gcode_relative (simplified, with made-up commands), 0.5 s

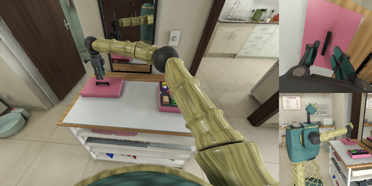R 874 199 144, -1 0 -100, 99 -15 -1, 46. Base. Head -7 43. Camera 133 -9 618, 73 -9 -68, -12 -99 0

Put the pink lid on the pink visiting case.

G91 G1 X1.6 Y3.6 Z-24.0 A-0.2 B0.0 C-0.3 S45.8
